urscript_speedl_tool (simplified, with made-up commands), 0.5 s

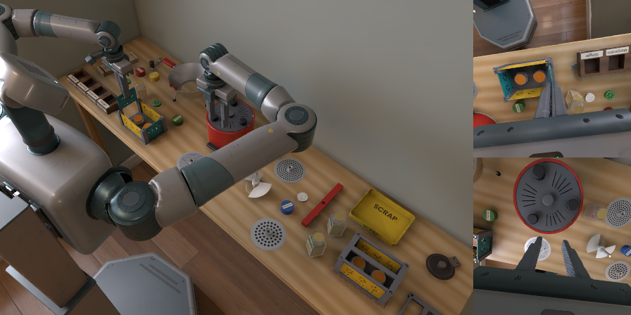R -65 935 920, 0 100 0, 78 0 -62, 46. L -430 979 1106, -1 100 0, -72 0 69, 2. Base. Camera 1117, 0 78 63, 100 0 0

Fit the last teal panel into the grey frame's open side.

right: speedl(in_tool([0.000, 0.000, 0.000, 0.00, 0.00, 0.00]), a=5)
right: rq_move(163)
left: speedl(in_tool([-0.001, -0.001, 0.093, 0.00, 0.00, 0.00]), a=5)
left: rq_move(255)
set_base([0.000, 0.000, 0.000])
